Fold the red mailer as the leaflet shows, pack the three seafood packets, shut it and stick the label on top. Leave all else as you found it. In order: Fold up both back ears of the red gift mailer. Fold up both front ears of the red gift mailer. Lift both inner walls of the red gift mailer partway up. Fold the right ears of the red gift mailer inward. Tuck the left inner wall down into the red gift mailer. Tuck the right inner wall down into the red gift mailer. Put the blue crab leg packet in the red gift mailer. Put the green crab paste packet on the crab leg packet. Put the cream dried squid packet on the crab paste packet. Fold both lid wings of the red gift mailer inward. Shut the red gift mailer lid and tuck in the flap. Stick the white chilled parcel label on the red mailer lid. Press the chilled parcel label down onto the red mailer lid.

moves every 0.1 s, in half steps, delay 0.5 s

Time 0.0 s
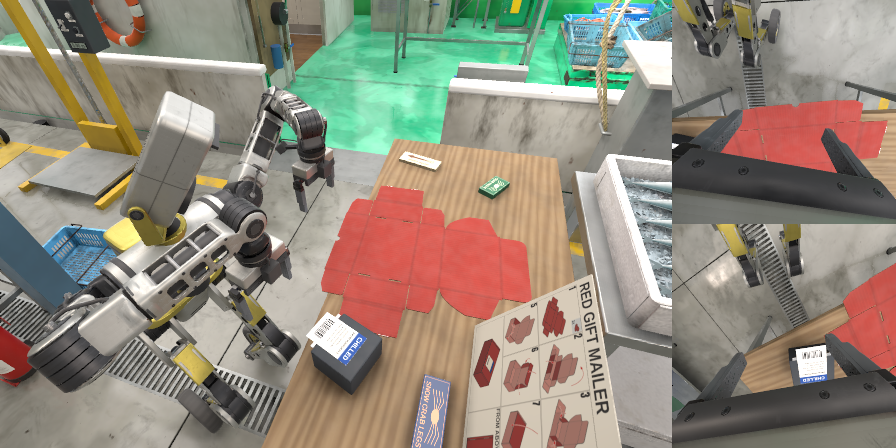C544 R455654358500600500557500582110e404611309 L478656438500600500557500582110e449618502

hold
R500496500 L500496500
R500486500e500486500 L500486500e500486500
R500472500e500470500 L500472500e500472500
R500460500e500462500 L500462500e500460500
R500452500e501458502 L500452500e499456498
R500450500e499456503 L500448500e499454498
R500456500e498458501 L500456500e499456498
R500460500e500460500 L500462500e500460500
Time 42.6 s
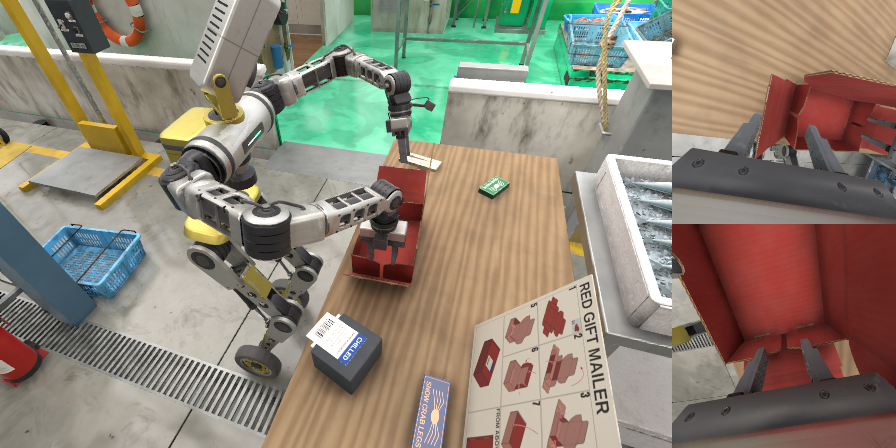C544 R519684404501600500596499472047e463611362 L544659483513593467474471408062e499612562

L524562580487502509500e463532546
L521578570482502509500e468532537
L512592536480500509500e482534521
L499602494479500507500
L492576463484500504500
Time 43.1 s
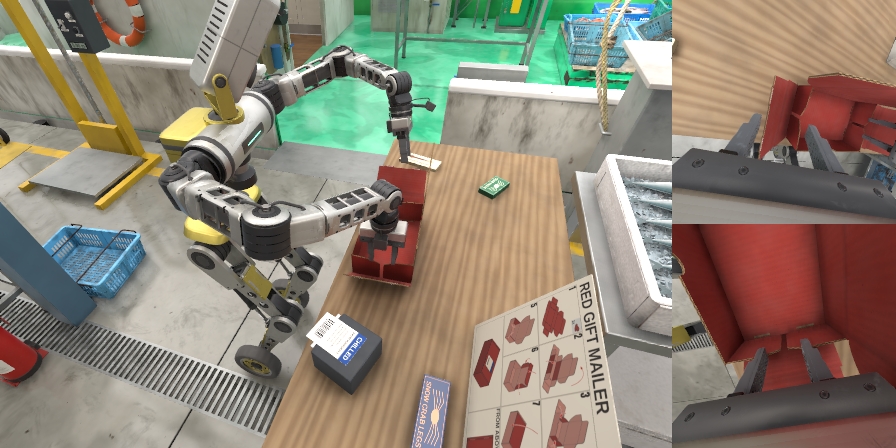C544 R519684404501600500596499472047e463611362 L545661486511593465474469409062e498612563

L487524450
L485482447
L486462444
L486462439
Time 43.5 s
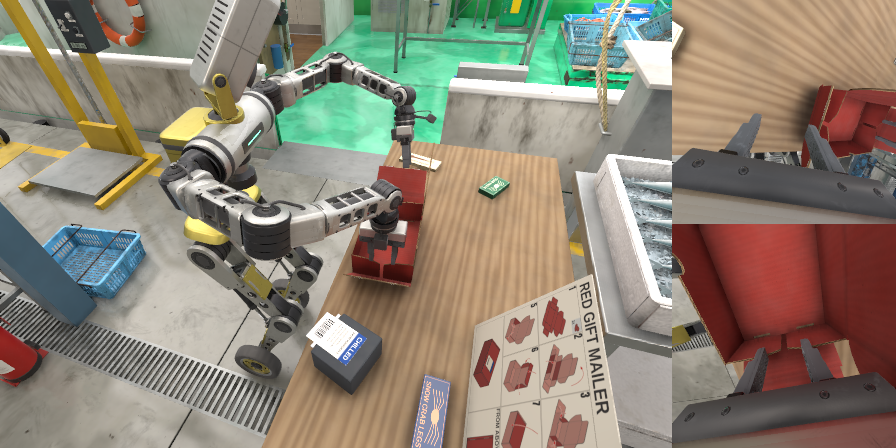C544 R519684404501600500596499472047e463611362 L548679498505588452476454414062e492620571

L484470436
L482480435
L482488432
L482496432499500498500e527490465
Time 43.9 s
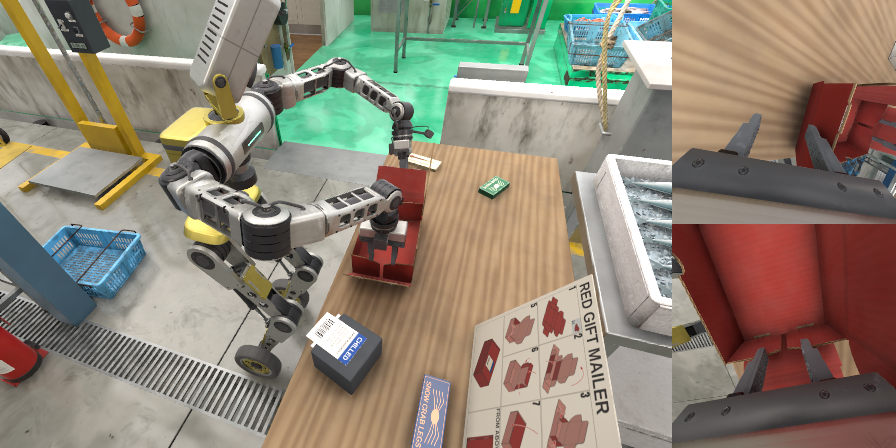C544 R519684404501600500596499472047e463611362 L545683487504585448476450417062e494623568

L484504436498498496500e522492466
L486512444501496493500e520496469
L487524455503494489500e516498474
L491532466508494485500
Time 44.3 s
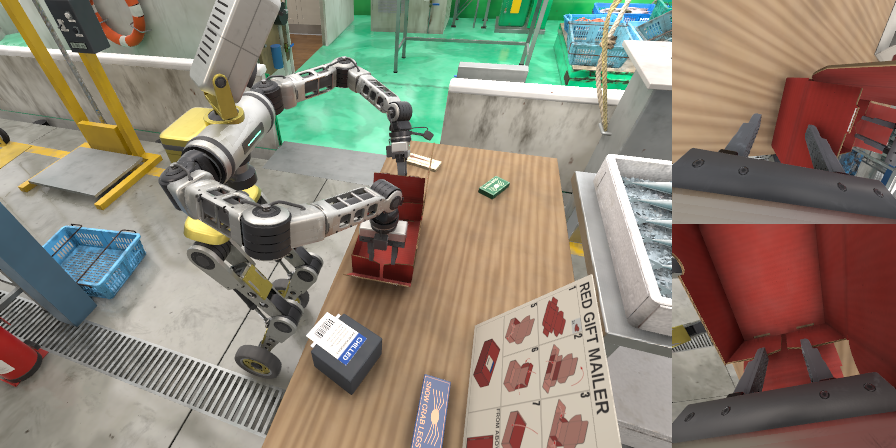C544 R519684404501600500596499472047e463611362 L541677473504585448476450417062e499621562

L495536478514496484500
L498538488520496483500
L500540496524494481500
L501540502527496479500
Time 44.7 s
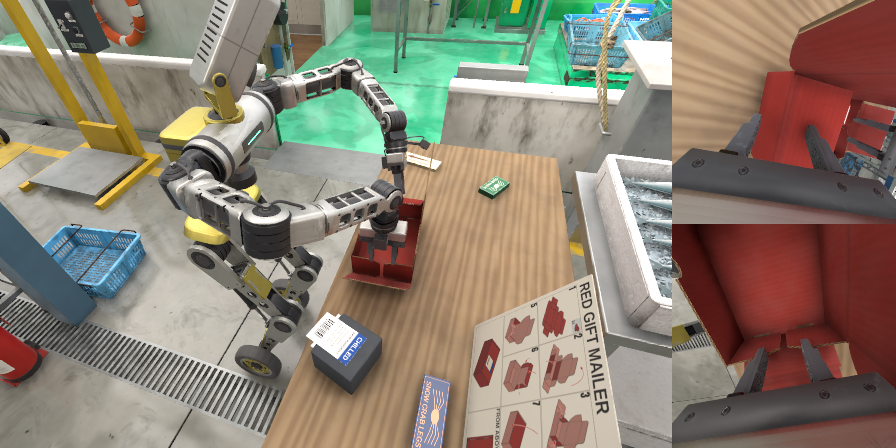C544 R519683404501600500596499473047e463611362 L538678460509585448476452416061e504620554

L504540507532496479500
L507538517533496480500
L510534528534498482500e512492458
L510524527526500489500e507490471
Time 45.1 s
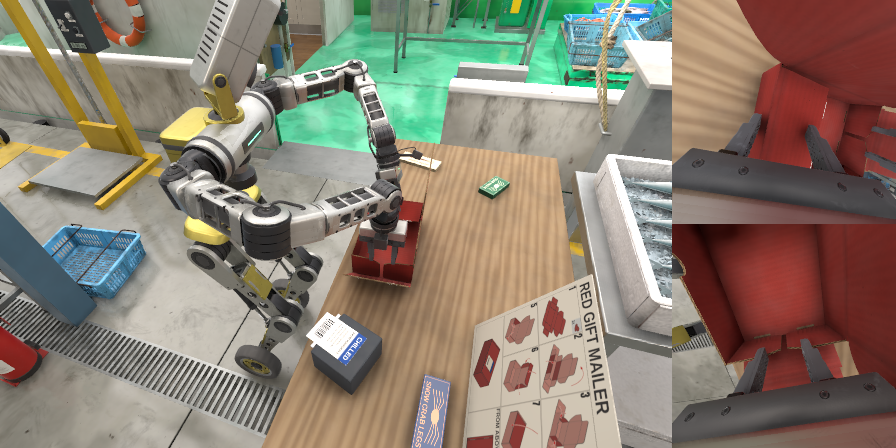C544 R519684404501600500596499472047e463611362 L537685456523588459474465410062e508619547

L505512513513500495500e503500485
hold
hold
L502500499
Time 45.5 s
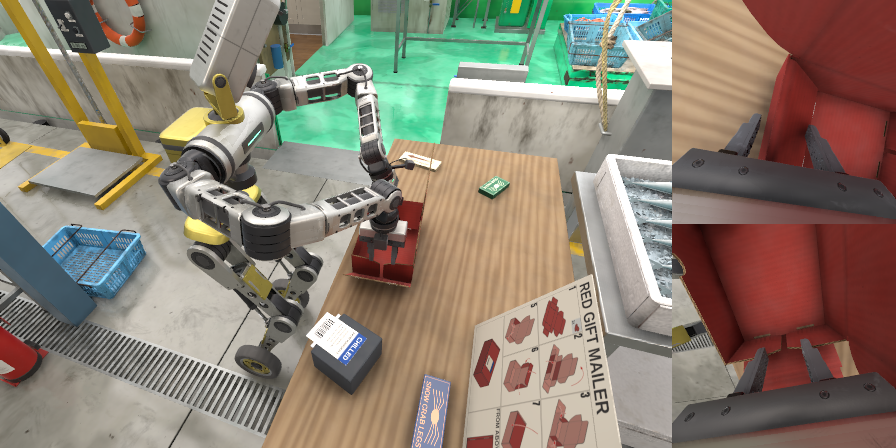C544 R519684404501600500596499472047e463611362 L537694458538591480473490404062e511619538

hold
L502500499500500500460
L500500500500500500460
L501500502500500500462
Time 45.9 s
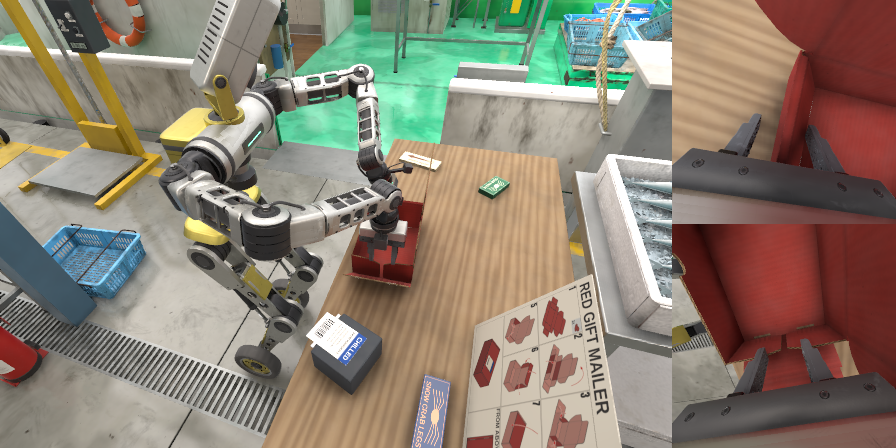C544 R519684404501600500596499472047e463611362 L538696461541590488473500404062e512618534

hold
hold
L503504501504500500500
L501504497
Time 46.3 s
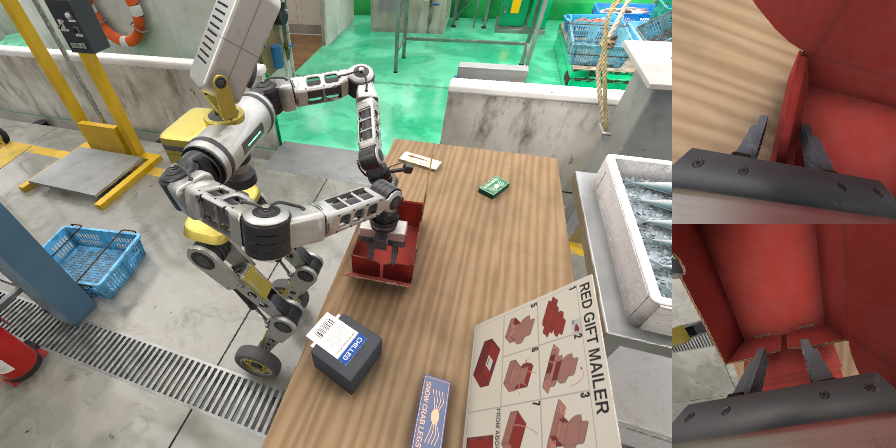C544 R519683404501600500596499472047e463611362 L538696461541590488472499404031e512618534

hold
L499502494
hold
L501508493
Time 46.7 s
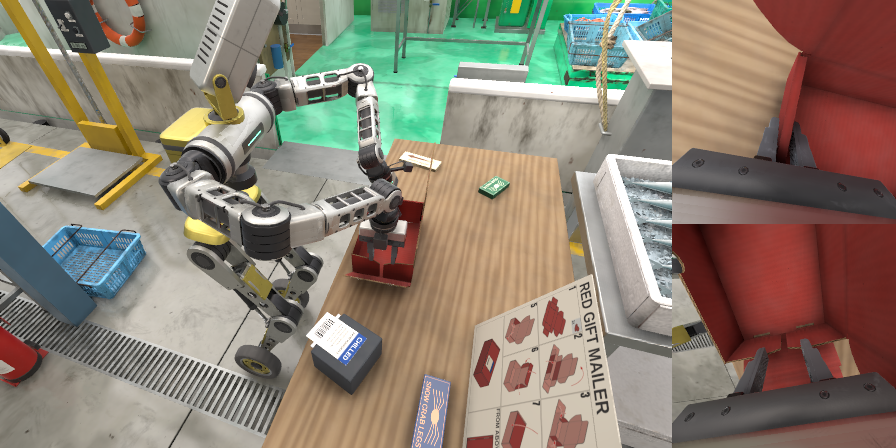C544 R519683404501600500596499472046e463611362 L538695462541590488473499404011e512618535

L503520492
L503530494
L503538494
L502538495
hold
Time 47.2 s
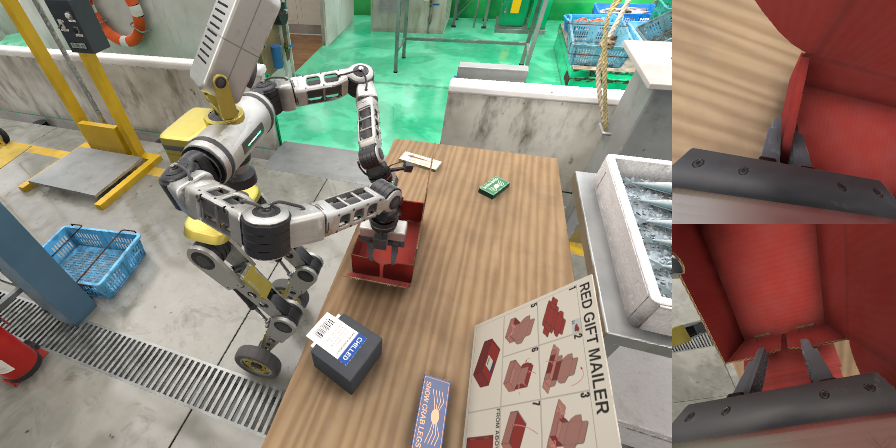C544 R519683404501600500596499472047e463611362 L538695462541590489473500404009e512618535

hold
R497516499
hold
hold
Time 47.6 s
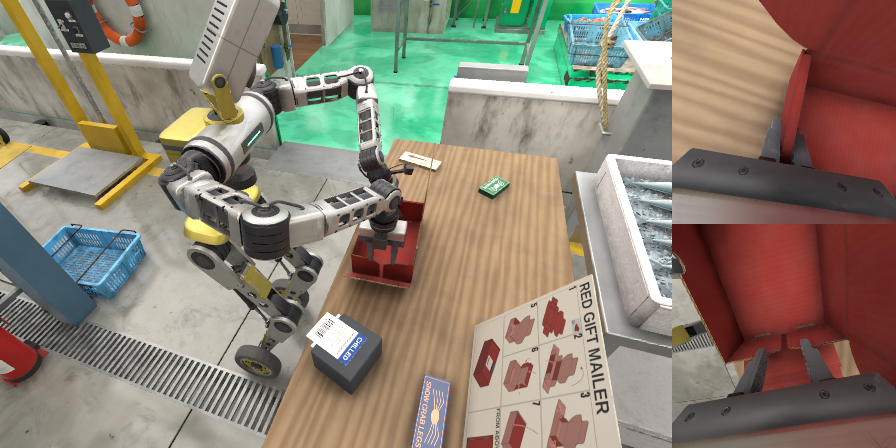C544 R519683404501600500596499472046e463611362 L539697462541590488472500404009e512619534

R496472493503512501516
R495432487504526498500
R500428479508542494500
R498454471511558492500
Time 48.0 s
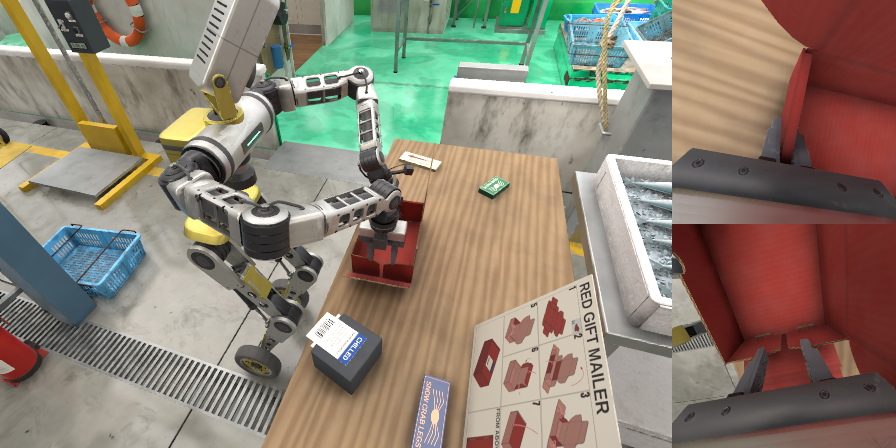C544 R519683404501600500596499472046e463612362 L539698462541590489472500404009e512620534

R498472467514564493500
R499478469515564494500e462488470
R499480469516564496500e464488474
R498482470516564496500
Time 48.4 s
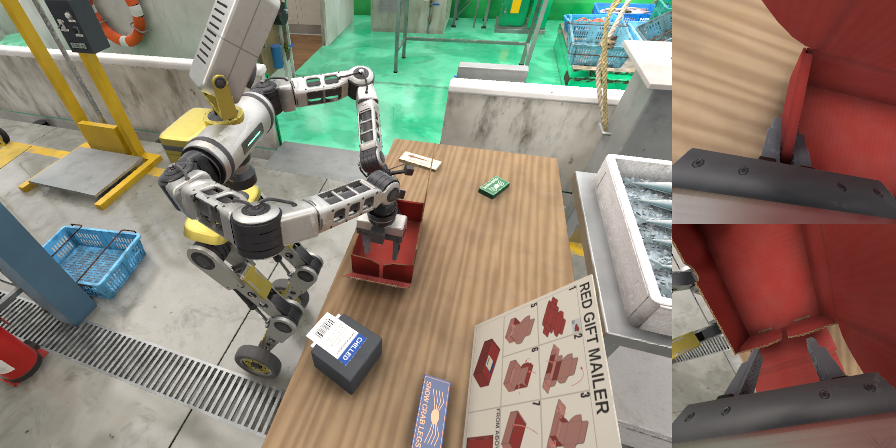C544 R518674402503600502591498459062e460608360 L539698462541591489472500404009e512620534

R498484470517564498500
R499482469520562499500
R498482467521562498500
R498482467522562500500
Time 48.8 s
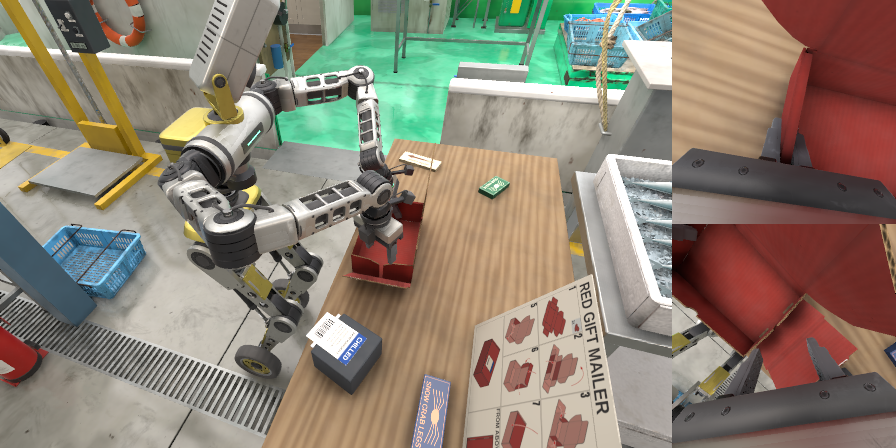C544 R517667396511599509562500421062e451605353 L539698462541591489472500404009e512619534

R499484469523560501500
R499486473522552502500
R501492484514532501500
R503498492505514502500
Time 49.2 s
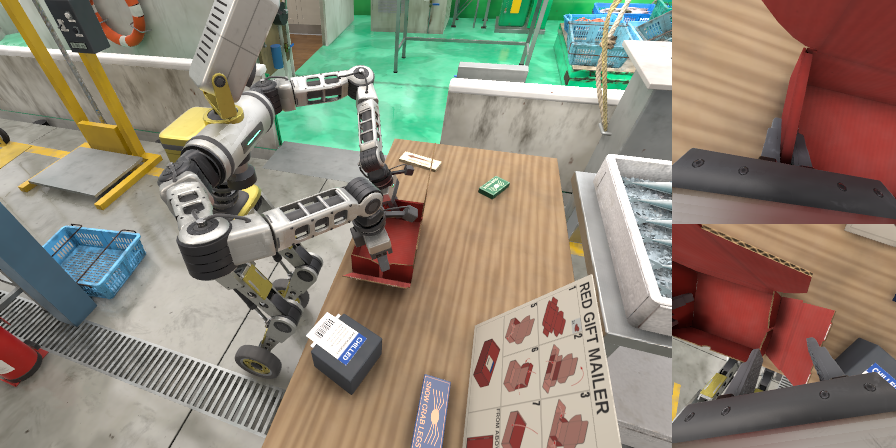C544 R516662389520597516518512402062e443605348 L539698462541591489472500404009e512619534

R503500496
hold
R504502498501500502500
hold
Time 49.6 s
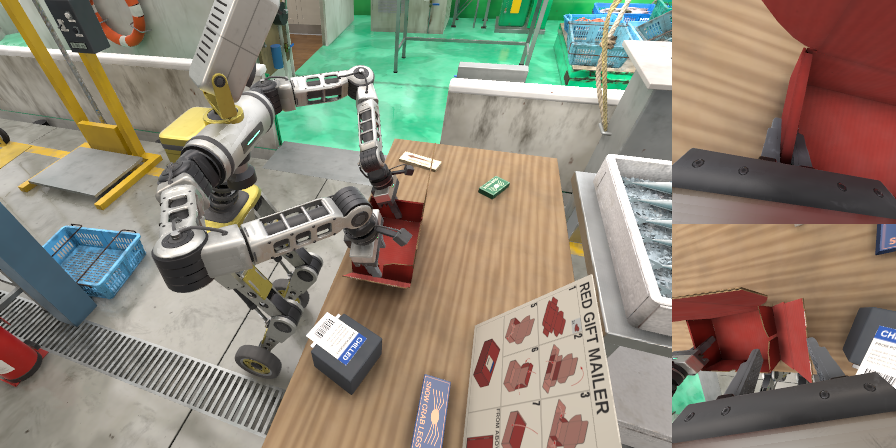C544 R515659383528594521477528407062e434606343 L539698462541591489472500404009e512619534

R504504500500500500500
hold
R501508493
R493530456507500501500e473516487
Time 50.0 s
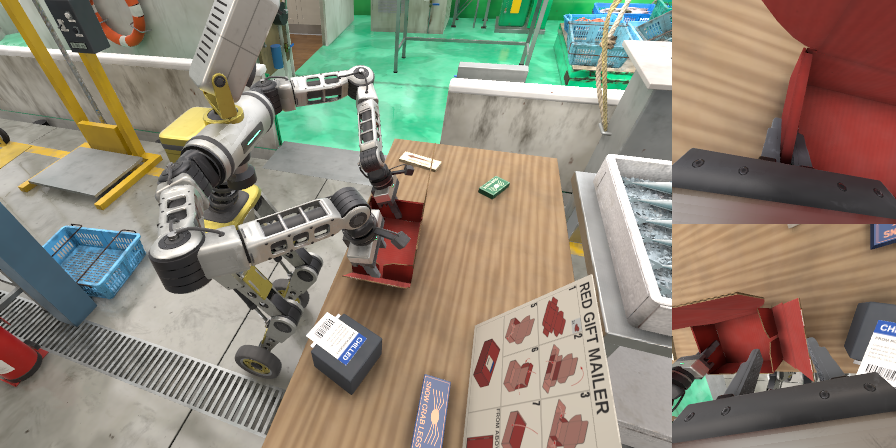C544 R515658382528594522474529408062e433606343 L539698462541591489472500404009e512619534

R488554421516500501500e456530480
R487576416520500499500
R492588438521500498500
R504598486520500496500
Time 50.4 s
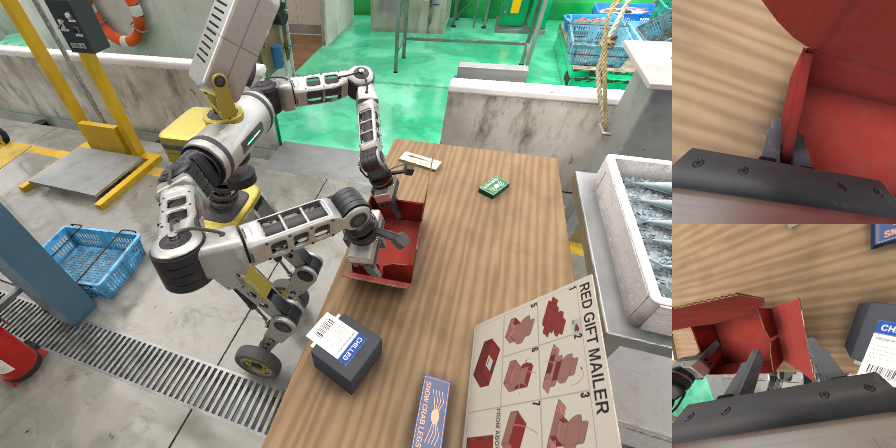C544 R515658382528594522474529408062e433606343 L539698462541591489472500404009e512619534

R514596531518500495500
R517554545511500499500
R514504540
R514474544500500500500
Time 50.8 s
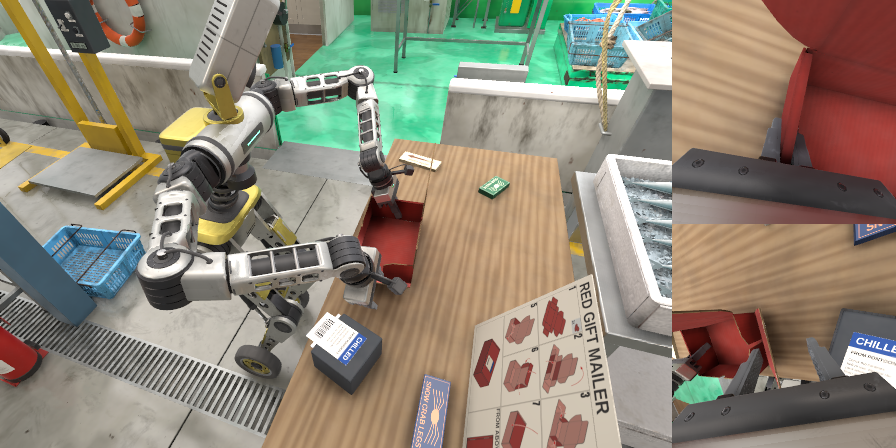C544 R512671368529590532474540412062e426612340 L539698462541591489472500404009e512619534

R518464551
R521466557
R519476562e529478512
R520486564
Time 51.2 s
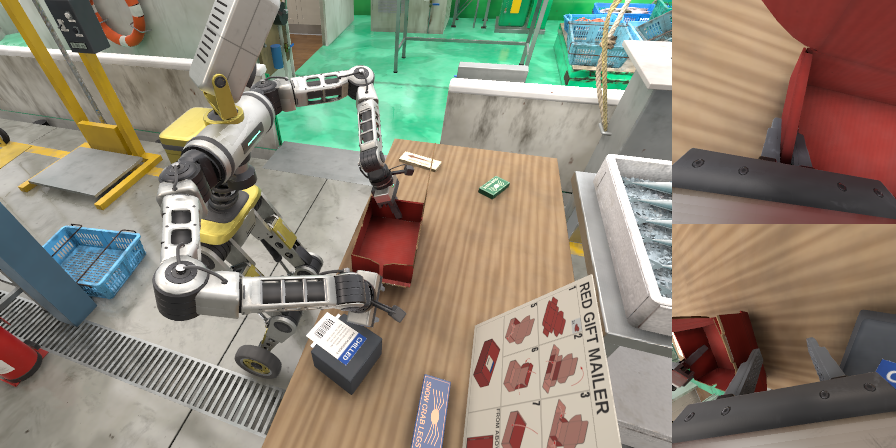C544 R514685373530585542475550417062e428620340 L539698462541591489472500404009e512619534

R523492565
R523502565501502497500
R521510561499504494500
R518518551494504492500
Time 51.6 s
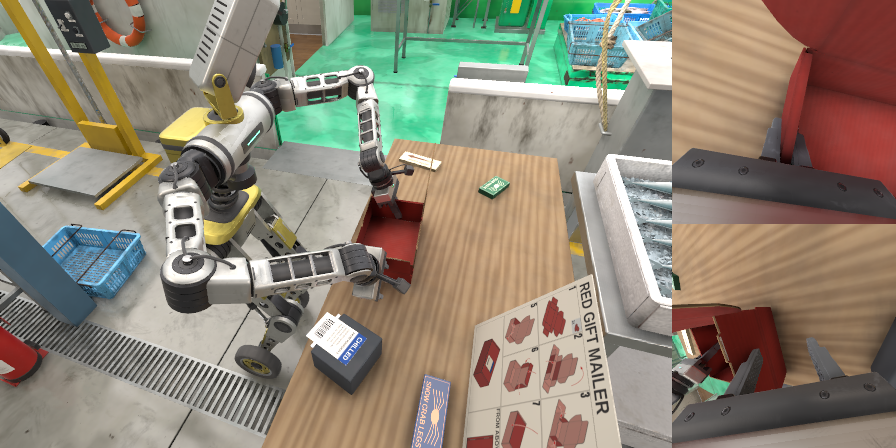C544 R517678385531585542475550417062e432617341 L539698461541591489472500404009e512619534

R514526540488506490500
R510534527485506492500
R506540515479506495500
R504542507471504497500e538480530
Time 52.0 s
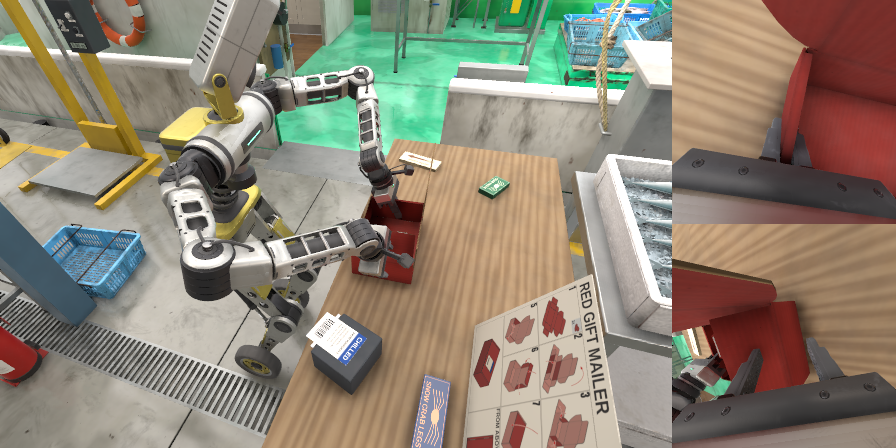C544 R522677399532585541475550417062e440614345 L539698461541591489472500404009e512619534

R503542501467504497500e545480537
R502542495462504497500
R501540488462504497500
R498538474462502502500
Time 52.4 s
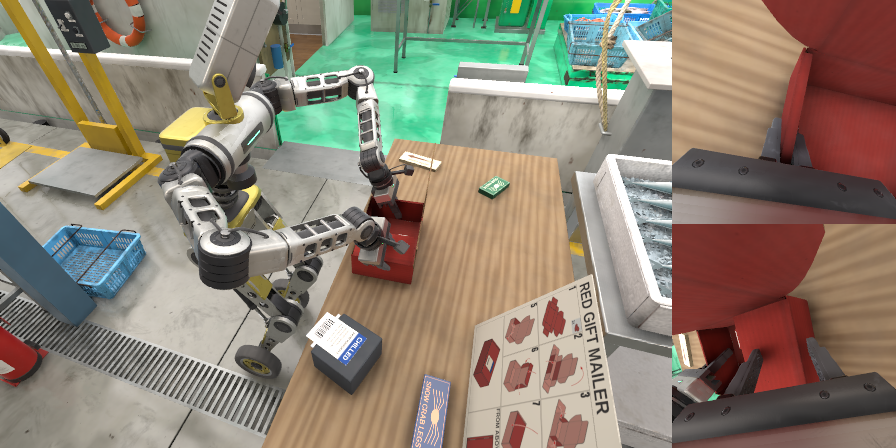C544 R524682407539587531474543413062e447612349 L539698461541591489472500404009e512619534

R496534466464502505500
R497520477478500505500
hold
R502504495
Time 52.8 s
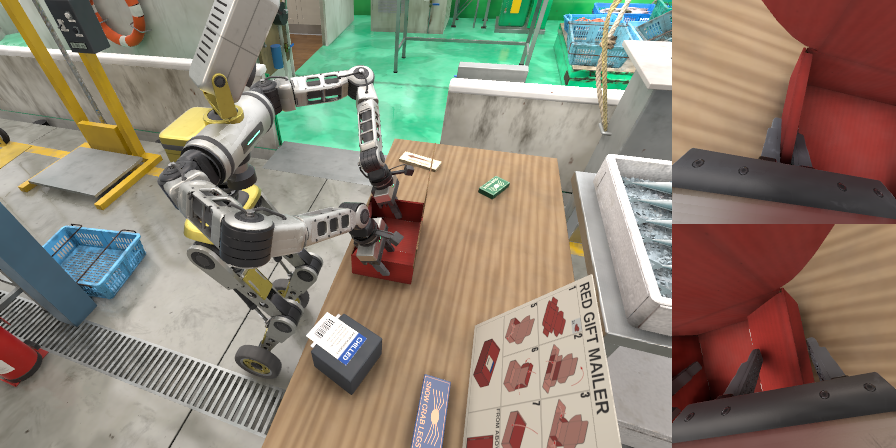C544 R524691407543590507472520406063e455609356 L539698461541591489472500404009e512619534

hold
hold
R497502499500500500460
R494502501500500500460
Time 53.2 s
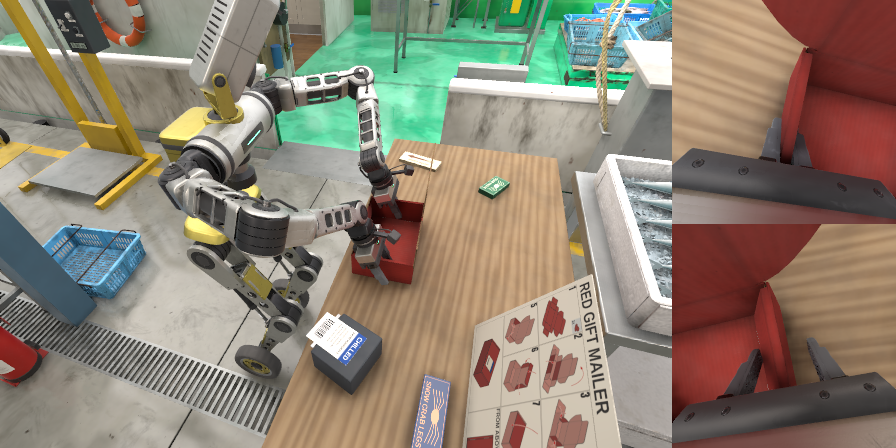C544 R523696402541591488472500404063e461609361 L539698461541591489472500404009e512619534

R496502500500500500460
R499502494498502501473
hold
hold
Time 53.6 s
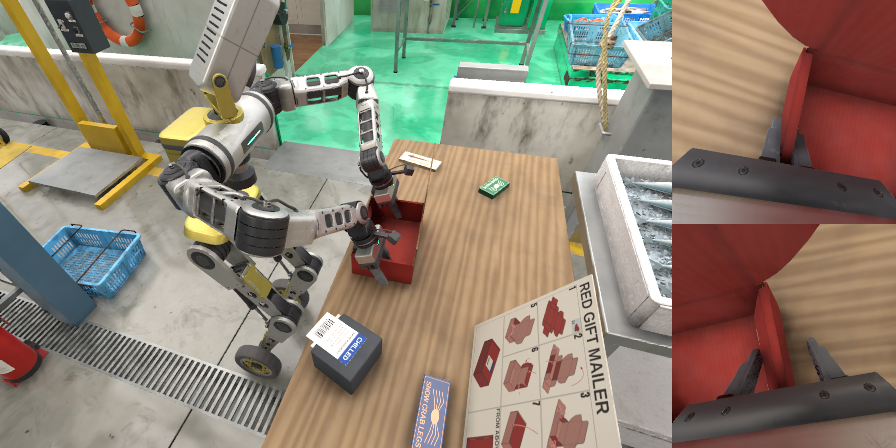C544 R523696402541591488472500404063e461609361 L539698461541591489472500404009e512619534

R504516500 L503526505
R507528505
R507536505
R507542505
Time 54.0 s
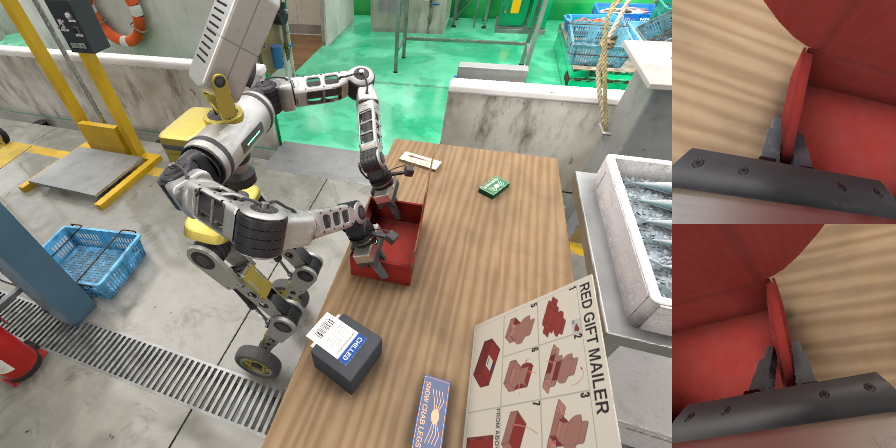C544 R522695402541591489471502404019e461609361 L539698460540591488471500404009e512619533

hold
R505532504
hold
hold
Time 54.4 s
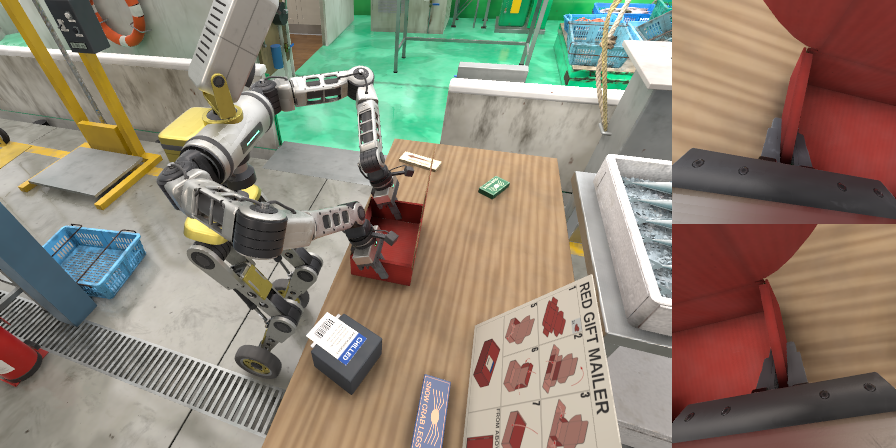C544 R522696401541590487471499404010e461609361 L539698460540591488471500404009e512620533

R506516506500498500540 L505512504500498500540
R504498507501498502500 L506496503500500500540
R499464507502500504500 L502462504502500504533
R491428505504502507500 L492424502502500508500
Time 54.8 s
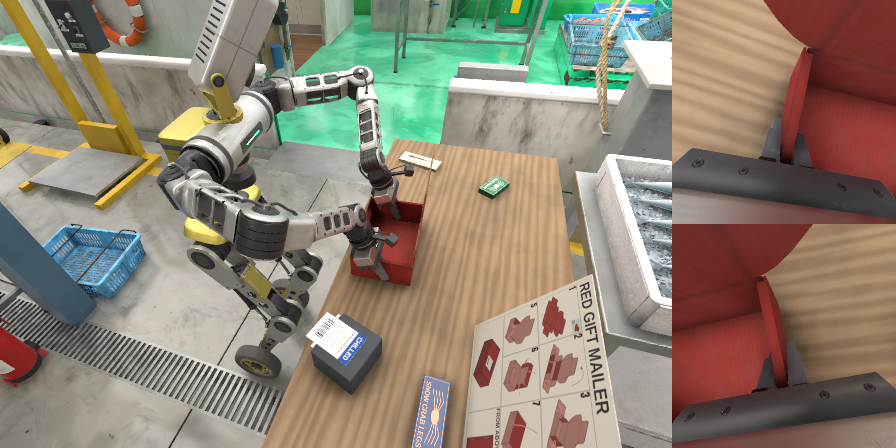C544 R522697401541590487471499404010e461610361 L539698460540591488472500404009e512620533

R486410503503500510500 L485408501503500510500e493446513
R480410504504504512500 L481412508504500512500e490444512
R452416496511526508500 L464418530503500510500e482454539
R425422487517546502500 L445422554503500505500e472460562
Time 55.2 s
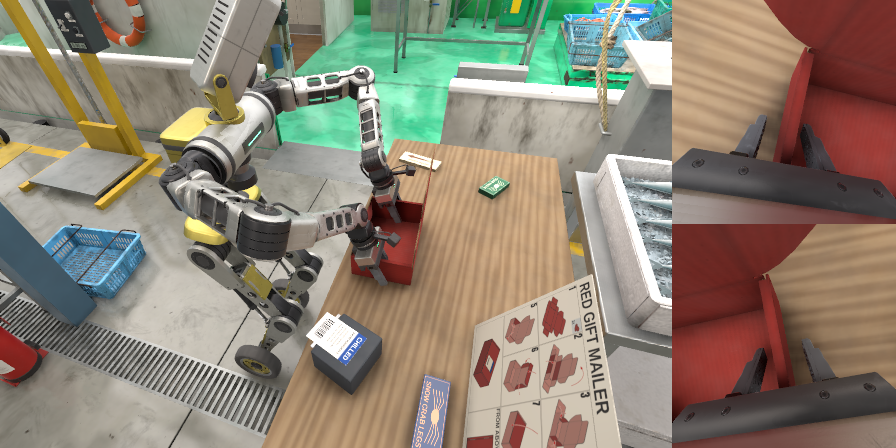C544 R522697402538592488472499404050e461610361 L539697461539592489472500404049e512619534

R414424482518556500500 L435422566503500505500
R413424480518560500500 L435424566503498505500
R413424480519560501500 L437426565503498505500
R411424481519560501500e417478471 L438424567503500505500
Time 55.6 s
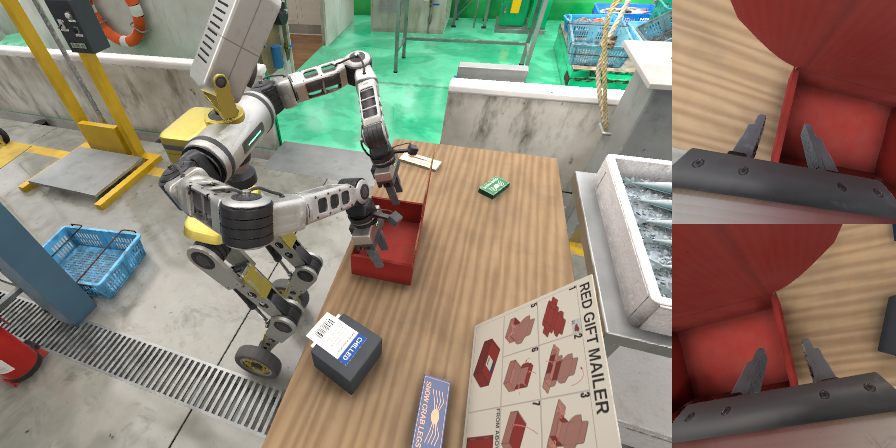C544 R518677403531594490467501405050e456601359 L535677463531595491471500404050e511609536

R411424481516562501500e415480477 L438424567503500505500
R411424481514562501500e417490480 L436424568504500507500
R413424480515560503500e419496484 L435424566504500507500
R413424480514560501500 L437424565503500505500
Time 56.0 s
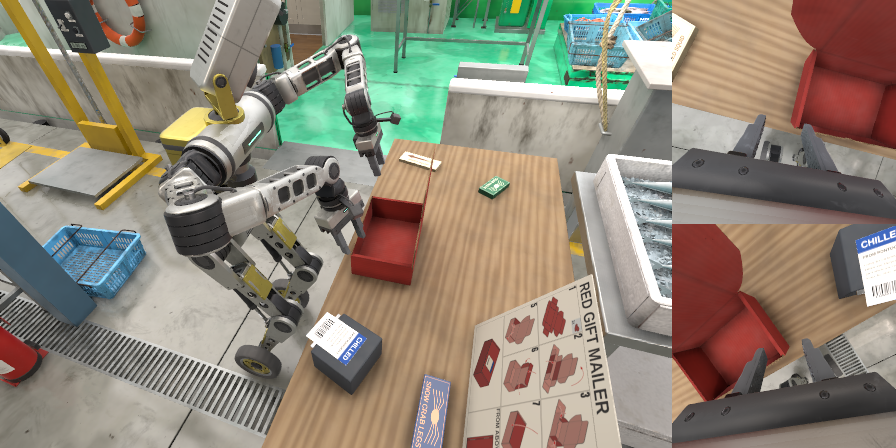C544 R499660399528596491432513428050e441593350 L522660477528596492472501404050e503601551

R415426481514558501500 L441428563503500505500
R424434484513554502500 L447434558503498505500
R451458489508536503500 L465458537
R482482496503516501500 L486482516502500504500
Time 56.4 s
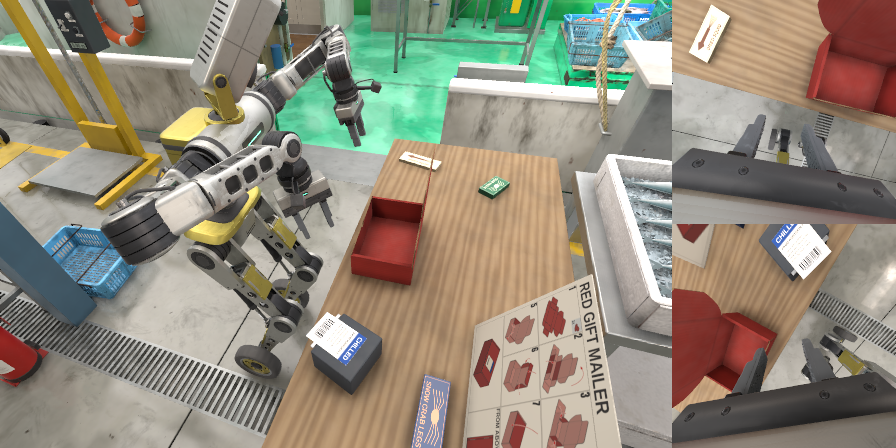C544 R479643395524597492407520468050e422590345 L508642492524597494471501404050e492597565

R496496497
hold
R500500500 L500500500
L500500500
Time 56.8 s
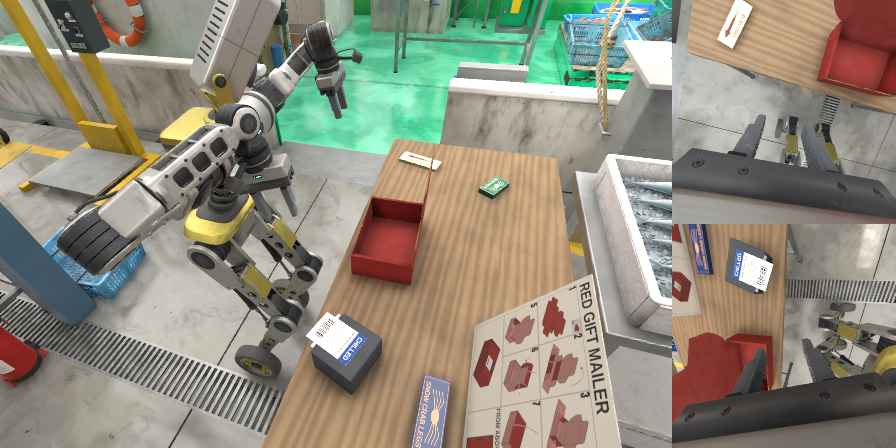C544 R461627392520598492403521509050e406592343 L495627505522597495472502404050e481597575

hold
hold
B503500498
B513500492
B528500484
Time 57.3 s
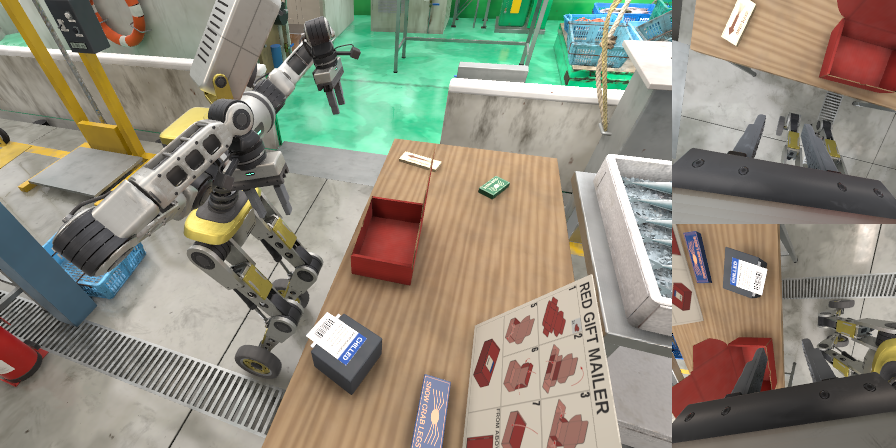C544 R460626391520598492403521513050e404592343 L494626506520598496472502404050e480597576

B541499476
L505502497 B551498470
B557498466
B559498465
B557499466
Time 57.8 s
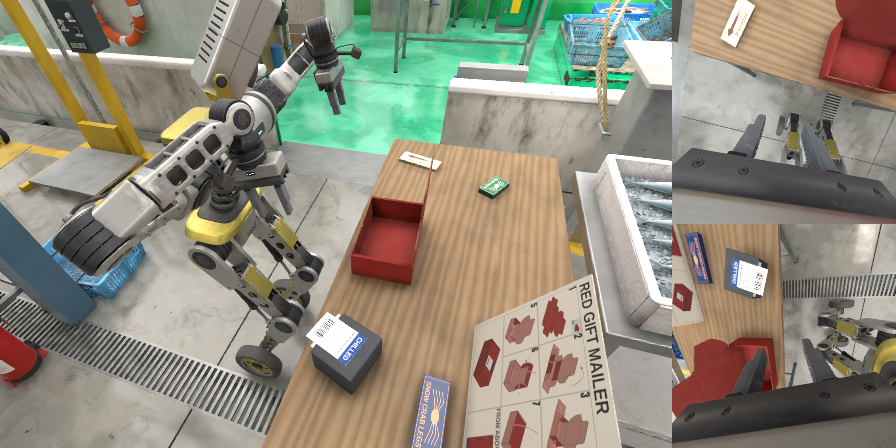C544 R461626390520598492403521514050e405592342 L496626505521598496471502404050e483597574

B552499470
B543499475
B531499481
B517499489
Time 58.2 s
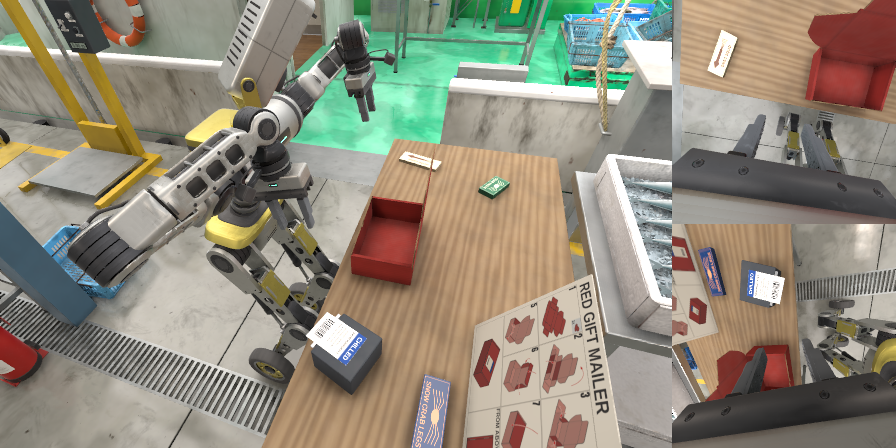C544 R474626379519598490405521522050e414592336 L520626490520598494462502407050e513597561

hold
hold
hold
hold
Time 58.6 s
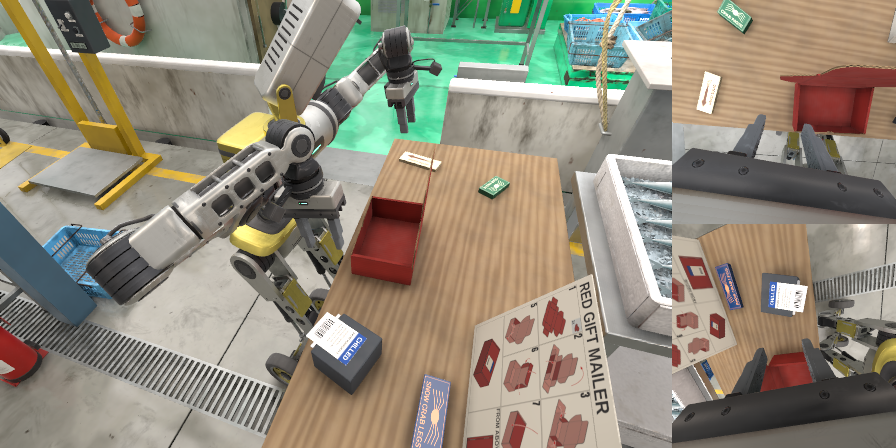C544 R488626365518598489407520531050e424592329 L544626471519598492454502411050e543597543

hold
hold
R530532471502500504531
R560564441504500507500
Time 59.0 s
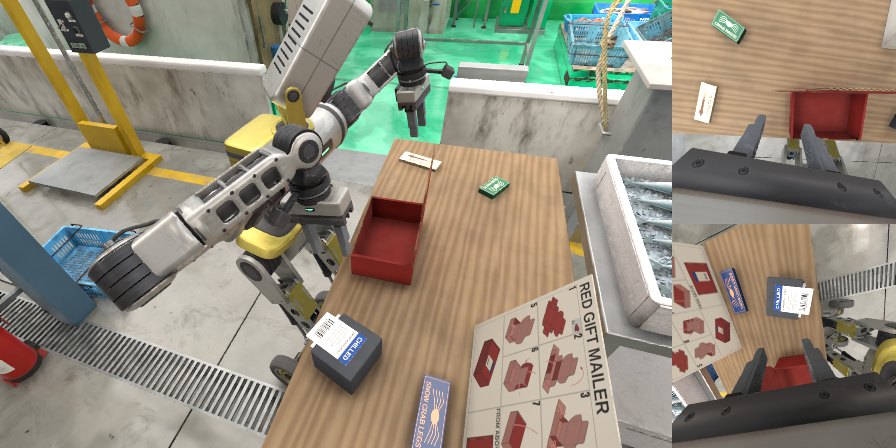C544 R490626363518598488408520533050e425592327 L547626468519598492452502412050e548597539

R571576429506500508500
R572574430506500506500
R570574431504500507500e543508491
R570574431504500507500e549502494
